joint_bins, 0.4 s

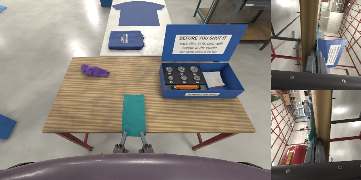R joints -11 14 -74 61 69 25 -51, 308 -38 6, 96 28 -4, -4 0 -100, 2. L joints -11 17 -76 62 71 23 -48, 308 58 6, 96 -27 -4, 5 0 100, 2. Torso joints 910. Base. Head 0 56. Camera 118 0 749, 56 0 -83, 0 -100 0

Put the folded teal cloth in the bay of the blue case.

131 156 118 185 118 99 103 0 131 156 119 183 119 102 104 0 129 128 128 128 128 128
